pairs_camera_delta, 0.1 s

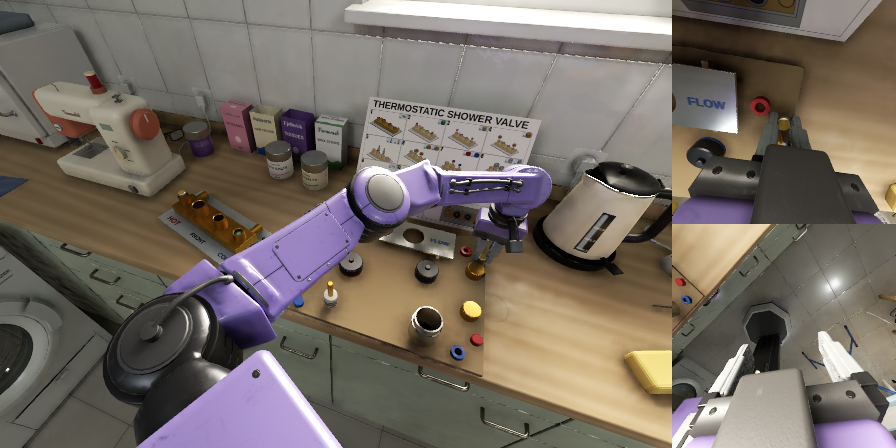R 382 269 207, 0 70 72, 68 53 -51, 94. L 354 74 721, 0 70 72, 93 27 -26, 18. Base. Head 47 46. Camera 604, 0 -70 -72

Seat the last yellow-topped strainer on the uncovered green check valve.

R: position x=+0 y=+0 z=+0 | L: position x=-6 y=-30 z=-29 rotation rx=+0.0 ry=+0.0 rz=-0.1 grip=-9 | base forward=+0 left=+0 turn_left=+0.0
